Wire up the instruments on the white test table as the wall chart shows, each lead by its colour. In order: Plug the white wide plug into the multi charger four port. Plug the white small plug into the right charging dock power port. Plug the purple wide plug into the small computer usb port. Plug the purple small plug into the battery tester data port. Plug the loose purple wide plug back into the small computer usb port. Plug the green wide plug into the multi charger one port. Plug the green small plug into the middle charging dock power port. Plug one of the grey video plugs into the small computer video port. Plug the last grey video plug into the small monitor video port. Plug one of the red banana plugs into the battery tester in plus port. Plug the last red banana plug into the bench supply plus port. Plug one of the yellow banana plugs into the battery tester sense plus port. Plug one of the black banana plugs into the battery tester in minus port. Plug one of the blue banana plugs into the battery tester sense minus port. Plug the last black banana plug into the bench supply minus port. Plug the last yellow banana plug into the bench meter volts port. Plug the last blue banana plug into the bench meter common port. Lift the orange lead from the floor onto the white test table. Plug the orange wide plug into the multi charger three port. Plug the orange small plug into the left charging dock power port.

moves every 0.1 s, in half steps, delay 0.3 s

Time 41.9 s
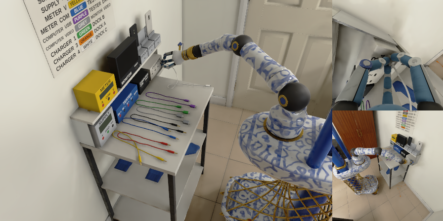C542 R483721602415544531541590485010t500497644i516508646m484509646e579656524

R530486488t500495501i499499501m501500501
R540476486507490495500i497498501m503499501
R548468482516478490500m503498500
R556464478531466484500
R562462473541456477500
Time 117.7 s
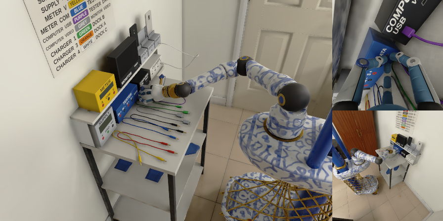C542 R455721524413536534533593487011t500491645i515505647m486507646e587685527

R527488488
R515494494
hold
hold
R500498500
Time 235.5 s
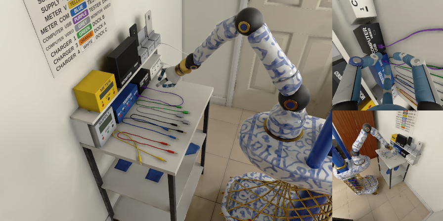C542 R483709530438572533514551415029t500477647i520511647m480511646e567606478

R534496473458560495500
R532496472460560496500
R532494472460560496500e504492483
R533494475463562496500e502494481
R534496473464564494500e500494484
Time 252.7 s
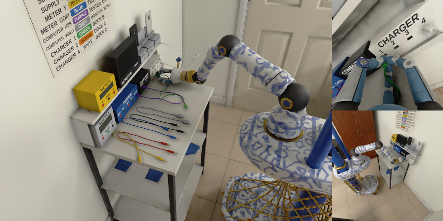C542 R477722573409512541526591531001t500490645i504502643m492508645e561648510

hold
R496500502
R491500505500498503500
R488500506499498504500
R491500505498500503500
R491500505m510491493
R489500504i492496495m509492494
R489500504
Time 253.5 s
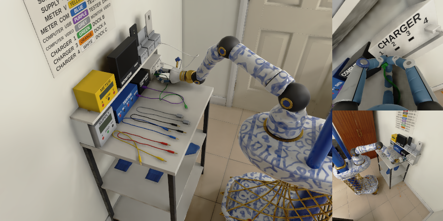C542 R475722574409511540524592530001t500490645i504502643m492508645e560649511

R489500504i491495494m510491493
R490500503t500512493i489494492m511490492
Rt500513493i487493491m513489491
Rt500514492i486492490m514489490
hold
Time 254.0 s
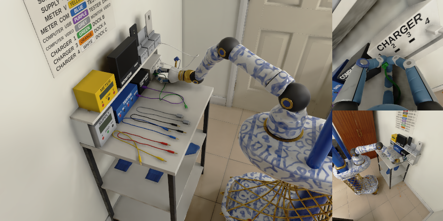C542 R473722575409511540524592530001t500490645i505502644m492508644e560651511

hold
R492502501t500516491i482491487m516486488
R490504503t500517490i482490486m517485487
R489506504
R488506503i482490486
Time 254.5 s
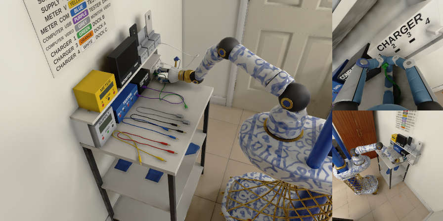C542 R473722575409511540524592530000t500491645i504502643m493508644e560651511

R486506504
R483506505
R482506503
R482506503
R482506503502500501500m518485486
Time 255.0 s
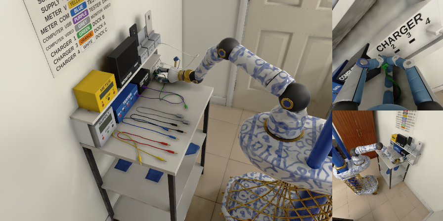C542 R473722576409511540524592530000t500491645i504502643m493508644e560651511

hold
hold
R483504499502504501500
R484504498502506501500
R484502495502506501500
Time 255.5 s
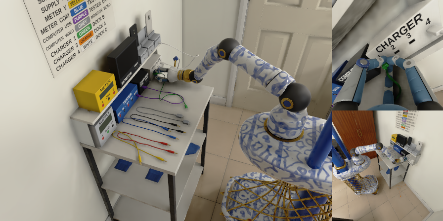C542 R472722576409511540524593529000t500491645i504502643m494508644e560652511

R482502493502506501500
R480502497
R478502498502502501500
hold
hold
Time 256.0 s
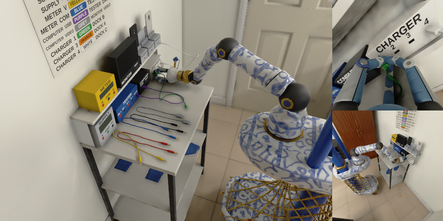C542 R472722576411511544525593528000t500491645i504502643m494509644e559651510

R488500498t500512493i486492490m513488490
R494500501t500504498i495497497m505496497
R497498500t500499500i501500500m499500500
R500498500t500499500i501501500m499501500
R501498498t500498500i501501500m499500500
R505496497t500498500i502501500m498500500
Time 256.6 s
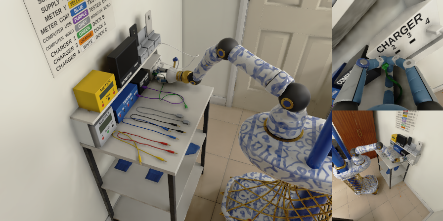C542 R472722576411511545526593528000t500491645i504502643m494509644e559651510

R511496493t500494500i507504500m494502500
R517496491t500493501i510505502m490501501
R527496486t500493501i509505502m489501501
R534496483t500496501i506504502m490500501
R543494478i503502502m492500502
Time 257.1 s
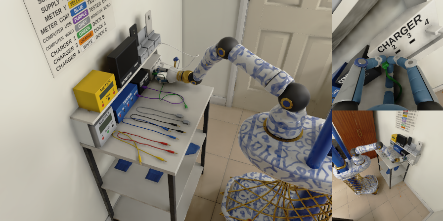C542 R472722575411511544525593528006t500488645i507504643m491512645e559649510

R549492477t500499500
R549480477t500499501i501501501m498499501
R543470481498498499500m501499500
R534470483492494497500m504499500
R527474486485490490500m505499500
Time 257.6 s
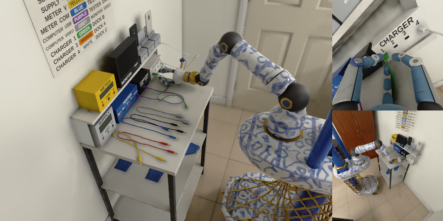C542 R481720571411511545525592528027t500481646i517510646m478511647e562643509

R527474476478484483500
R531470461475478477500
R534472451477474474500
R532476447481472472500m501500500
R529478444490472471500
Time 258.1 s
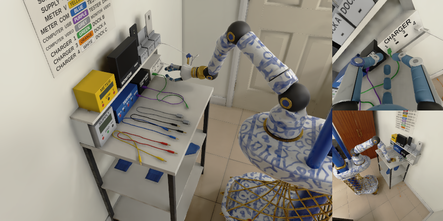C542 R491714565410521537530593522025t500480647i517510647m481510647e569630507

R529480441495470471500
R529484441501466470500
R528484443505462468500
R528486443509460469500
R529488444514458470500
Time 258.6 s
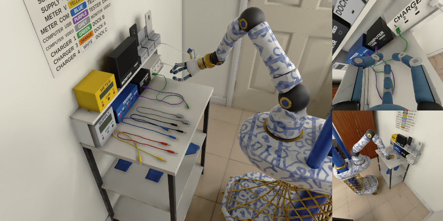C542 R500708550412546512547586520025t500480647i517510647m482510647e577614500

R526488444518454468500
R527490447522450466500
R524492447525448466500
R523494449526444467500
R522494453529440467500
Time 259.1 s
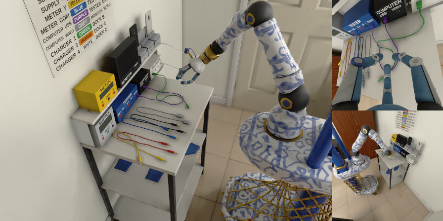C542 R507706535425566491557570543024t500480647i517510647m482510647e580605490

R521498455532438467500
R518500455532438467500
R515502458531438468500e475494452
R511502463531436468500e473496453
R510504465531436468500
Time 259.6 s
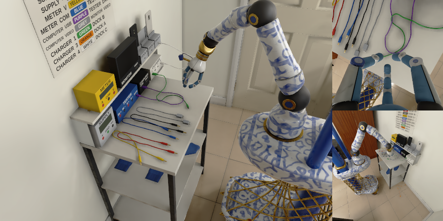C542 R516705521459589481538536585024t500480647i517510647m482510647e578600479

R508504471525444472500
R507504478520456478500
R504504485512470484500
R503502490507482491500
R501502496504492495500
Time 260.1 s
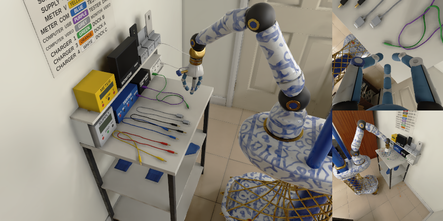C542 R520707511491599493492506599024t500480647i517510647m482510647e573599468

hold
hold
hold
R492514504490500497500
R483532505478498493500
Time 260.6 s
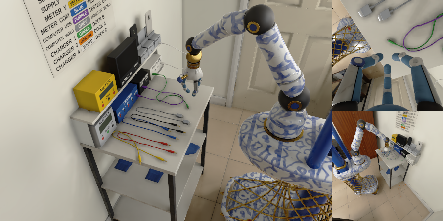C542 R521708509500600500477500597024t500480647i517510647m482510647e572599465

R478548508469496491500
R479556504463496491500
R483562499462496493500
R487562494465496493500
R493552492478498495500
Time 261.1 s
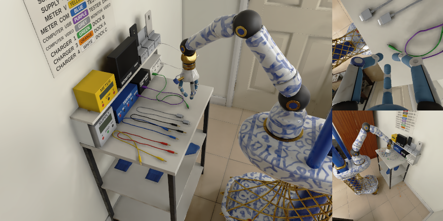C542 R518715510505598483475518595024t500480647i517510647m482510647e565606472

R500540490
R502526491
R501516493
hold
Rm500501500
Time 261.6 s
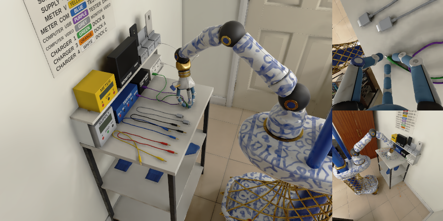C542 R516727508511593464475538589024t500480647i517510647m482510647e556621484

R501504498m500502500
Ri502501501
Rt500504500i499499501m502500501
Rt500506500i497498501m504499501
R501502498t500506500
R498500499t500506499i496498500m505498500
Rt500506500i495498500m505498500
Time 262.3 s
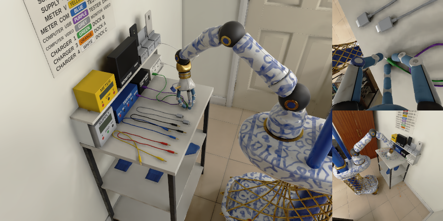C542 R516729507510593464475537589022t500481647i517509646m483509646e555621484

R500500500t500505500i495498500m505498500
Rt500499500i495498500m505498500
Ri495497500m501500500
Rt500505498i496498498m504498498
Rt500509497i493496495m508496495
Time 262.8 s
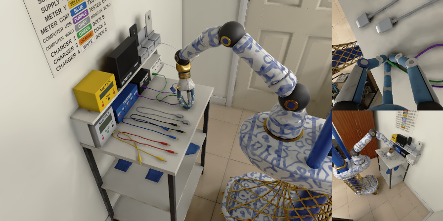C542 R516729507510593464475537589008t500489647i511506647m489506647e555621484

Ri493497495
Rt500505498
R500502500
hold
Ri493497496m508497496
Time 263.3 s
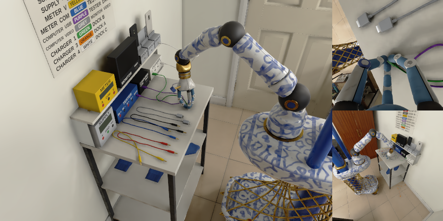C542 R516729507510593464475537589004t500492646i509505646m490505647e555621484

hold
hold
R501494498
R507486495500498500500
R520482485502490501500
R530482475503480502500i492498496m508497496
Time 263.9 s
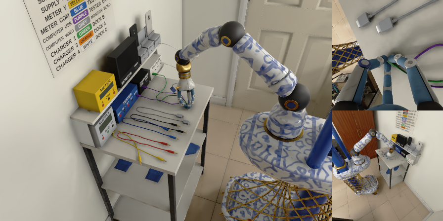C542 R516729507510593464475537589004t500491646i509505646m490505647e555621484

R539486467505466504500
R543490462506454505500
R545496459506450505500i493498497m508498496
R548498459506450505500
R547502461506450505500
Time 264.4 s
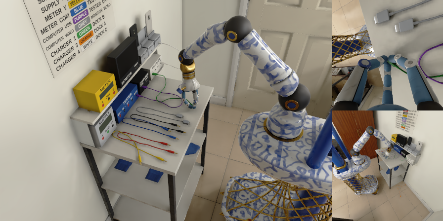C542 R523725501514594469458534584004t500492646i509505646m491506647e559614480

R547504461508450506500i492498496
R547506461509450505500
R547508461508452503500
R545512466505460504500i493498497
R541514471503470502500
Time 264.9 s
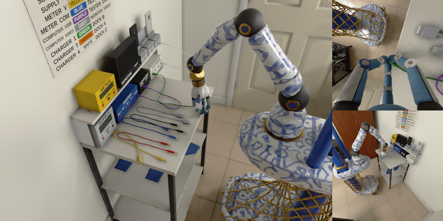C542 R536726491519597483423525559004t500492646i509506647m491506647e566604471

R531512481502484501500
R519510489i492498496
R508506496
hold
hold
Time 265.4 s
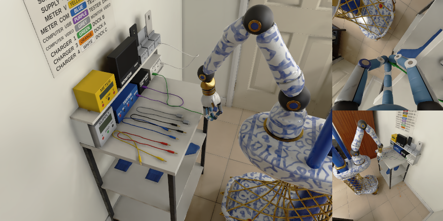C542 R546729485519598492409521536004t500492646i509506647m491506647e571599466

hold
R500498500502500501500t500502499i496499498m504499498
Rt500499500i499500500m501500500
R499498502502500504500i501500500m499500500
R495498503502500507500t500498500i501501500m499501500
R492494504504500511500t500498500i502501500m498501500
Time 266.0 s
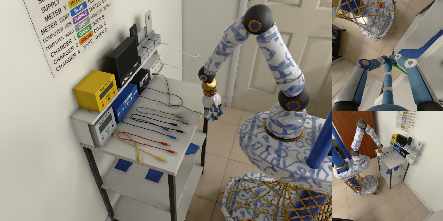C542 R546730484519598493409520537004t500492646i509506647m490507647e571599466

R489492504506500515500t500497500i502502500m498502500
R486490504508500522500t500490500i507504499m493504499
R482490506510500526500m494503499
R482490506512500527500i505502500m496501500
R485490506511500524500t500497500
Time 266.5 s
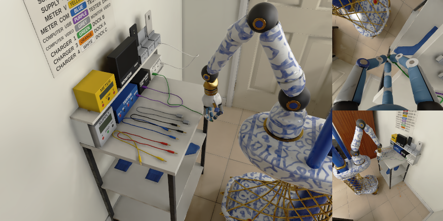C542 R544728485509599496408510537011t500489646i512508647m487508647e574598465

R492492504508500516500
hold
R499500502
hold
R500500500
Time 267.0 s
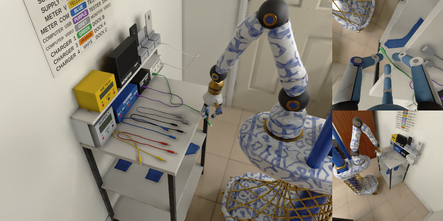C542 R540726487490599505408489537025t500480646i518510647m482510647e582594463

hold
hold
hold
hold
hold
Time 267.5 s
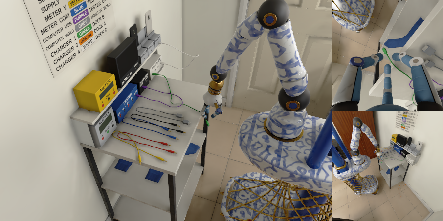C542 R540726487490599505408489537025t500480646i518510647m482510647e582594463

R503512500509510502500
R506526499519518505500
R505538497527524508500
R504542501533528511500
R503544505533526511500
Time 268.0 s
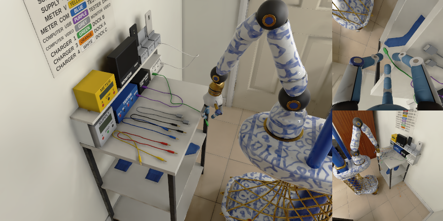C542 R540727487490599507409488539025t500480646i518510647m482510647e581594462

R500542510528522510500
R500540513518514507500
R499538514
R500528510
R501516506
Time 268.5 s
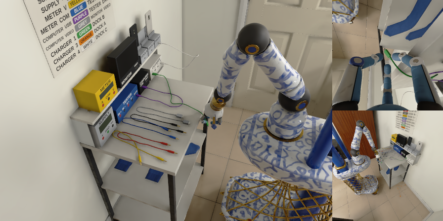C542 R541738489487593533421470553025t500480646i518510647m482510647e562604442

R500506503
hold
hold
hold
R498502499507498498500t500504501i496498500m505497500
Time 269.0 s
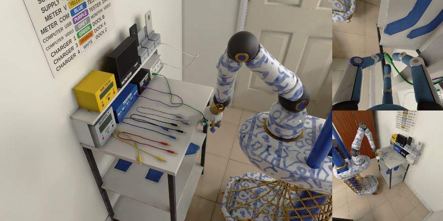C542 R541745491486592537422467554025t500480646i518510647m482510647e555610441

R498504499514498496500
R497502498512500497500t500505500i495497500m505497499
Rt500506500i495497500m505497500
R502500501502500501500t500506500i495497500m505497500
Rt500505500i500500499m501500500
R500500500t500506500m500501499
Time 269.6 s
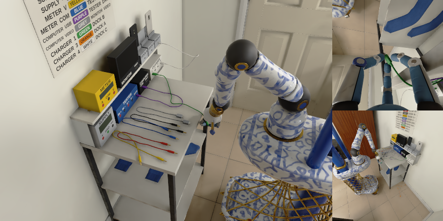C542 R540745491488590542421465551016t500484647i514508647m487507647e553614434

Rt500503498i493497496m507497496
Rt500504497i488494495m511494494
Rm511494495
Ri490496496m510496496
Rm509498496
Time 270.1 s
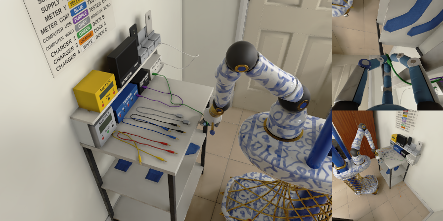C542 R541745491487589543421465551010t500491647i514508647m488507647e553614433

hold
hold
Rt500505497i488495494m511497495
Rt500510495i482492490m517494491
Rt500512493i478490487m521492488
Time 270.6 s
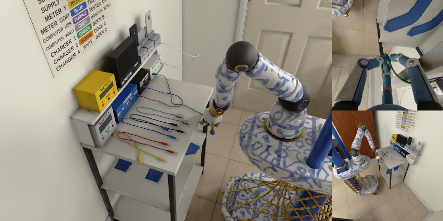C542 R540745491487589543421465551008t500491646i513506647m489504647e553614433

hold
Ri477490487m521493488
Ri478490487
Rt500510495i479491488
R504494501498498496500t500509495i480492488m519495489
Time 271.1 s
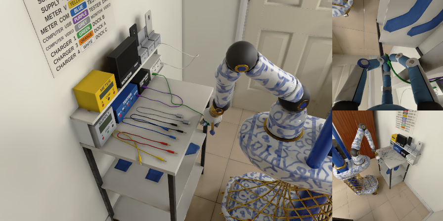C542 R540745491487589543421465551006t500492645i512506647m490504646e553614433

R510486503495498491500t500508496i481492489m518495490
R524472509492496481500i481493490m518496491
R537460514490490471500t500507496
R549446521486484463500i482493490m517496491
R555434531485478458500
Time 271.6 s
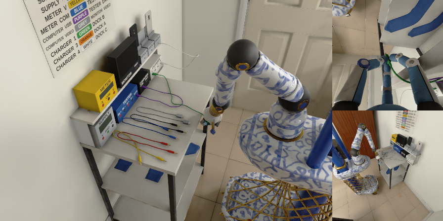C542 R541744491490590541420468550006t500492645i513506647m490504646e554612434

R547420553488464460500t500506497i482493490m517496491
R530414572495450465500
R503418589503442474500
R477428597509440482500
R451440599516438490500
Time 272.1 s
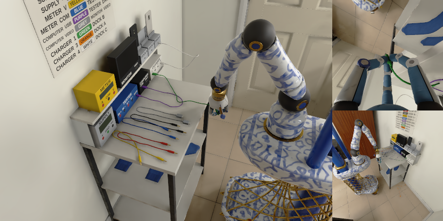C542 R552731496510594532408496539006t500492645i513506647m490505647e568600443

R439450599521438493500
R426460597525436497500
R419466592528436497500t500505497i481494490m517497491
R416468589530434498500
R414470585531434499500
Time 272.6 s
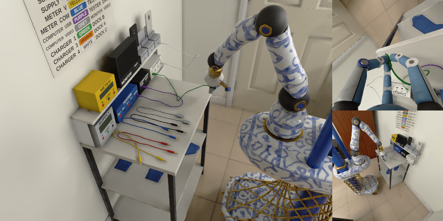C542 R548712520506590543401512488006t500492645i513506647m490505647e577595452

R415474581532434498500
R417476575532432498500t501505498
R421474567531432497500
R427474562531432497500t501504498
R430474556534434496500e466534537
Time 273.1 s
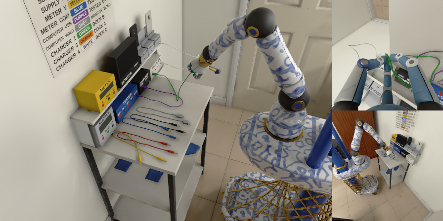C542 R524702546475576560427526437006t500492645i513507647m490505647e569599458

R432474553534434496500e466538542
R439474548534434496500t501504498
R441474545535434495500t501504498i481494489
R443476539537436496500t501504498
R444480538537436499500t501504498
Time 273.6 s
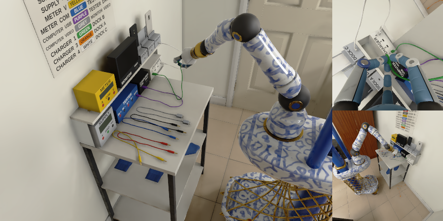C542 R504695562444562555474550417006t500492645i513506647m490505647e561607467

R447482534538436500500t501504498
R451486530540440501500t501504498
R459492523537448501500t501504498i480494489
R466498517532456502500t501504498
R477500510522468502500t501504498
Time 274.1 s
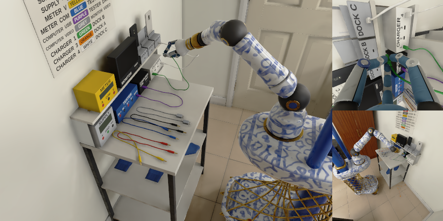C542 R488689572420550533521575437006t500492645i512506647m490505647e556619482

R485500506513480503500t501503498
Rt501503498
R500502500502498501500t501504498
hold
R500500500
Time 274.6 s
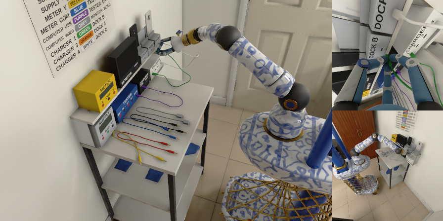C542 R480688576412544516537586465006t500492645i512506647m490505647e555630493

hold
Rt501503499
R496498502502502501500t501503499
R490496503502504501500t501503499
R488496503503504502500t501503498
R488498503503504502500t501502499i482495491m515497493
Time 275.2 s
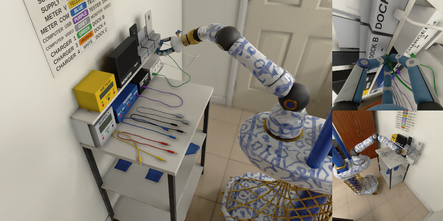C542 R480688576411543515537587467006t500492645i512506647m490505647e555630494

R488498503503506502500t501505498i494492496m500498500
R489498501t500505498i498494498m502498499
R490498503t500506497i496493497m504497498
R495498503500502500500t500503501i501498502m499501503
Rt500504501i499498502m500501503
